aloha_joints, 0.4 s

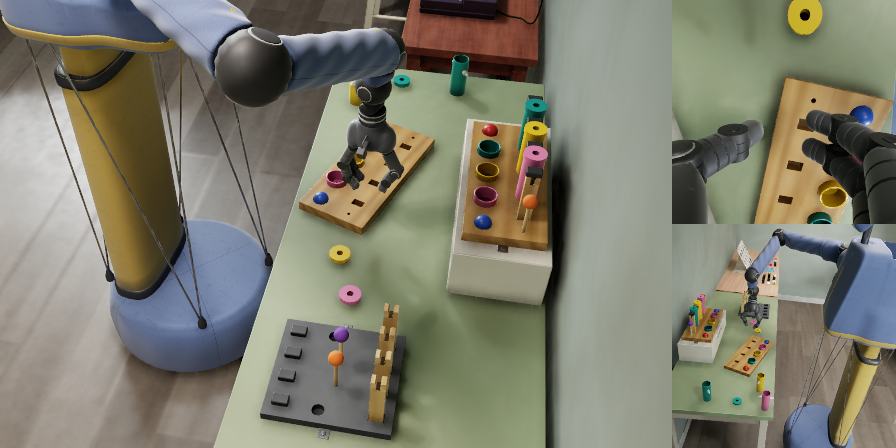R joints 88 40 -115 114 -66 -12 -12, 634 -193 138, 1 1 -100, -100 10 -1, 39, tips 0 -32 176, 15 31 178, -15 29 178. Torso joints 874. Base. Camera 946 -1529 1353, -20 68 -70, 96 29 1
[1.542, 0.693, -2.003, 1.993, -1.158, -0.212, -0.213, 0.26, 0.000, -0.032, 0.176, 0.015, 0.031, 0.178, -0.015, 0.029, 0.178, 0.874, 0.000, 0.000, 0.000]

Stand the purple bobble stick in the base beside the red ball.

[1.606, 0.854, -2.047, 1.978, -1.141, -0.162, -0.438, 0.26, 0.000, -0.032, 0.176, 0.015, 0.031, 0.178, -0.015, 0.030, 0.177, 0.869, 0.000, 0.000, 0.000]
